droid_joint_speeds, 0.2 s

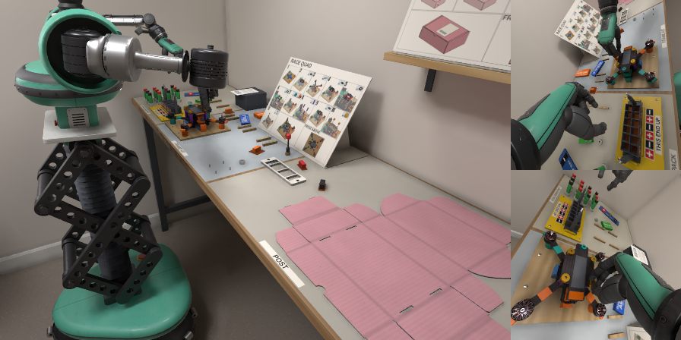R joints 86 29 -94 105 77 -48 6, 422 74 91, 0 -1 -100, 31 95 -1, 0, tips 11 43 122, 23 57 125, 6 49 122, -9 40 62, -20 39 56. L joints 72 102 -67 118 117 -58 -40, 384 353 185, 0 0 -100, -64 77 0, 21, tips 15 -22 125, 15 -72 125, 6 -44 75, -10 -40 66, -21 -39 60. Torso joints 293. Base. Camera 3 -1163 494, 40 79 -47, 89 -46 -1

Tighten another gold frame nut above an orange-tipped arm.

[-0.34, 0.00, 0.27, 0.37, -1.35, -0.59, 1.85, 1.00, 0.000, 0.000, 0.000, 0.003, 0.005, 0.001, 0.000, 0.000, 0.000, 0.000, 0.000, -0.007, 0.000, 0.000, -0.009, 0.00, -0.01, 0.01, -0.01, -0.01, -0.01, 0.01, 0.78, 0.000, 0.000, 0.000, 0.000, 0.000, 0.000, 0.000, 0.000, 0.000, 0.000, 0.000, 0.000, 0.000, 0.000, 0.000, -0.002, 0.000, 0.000, 0.00]
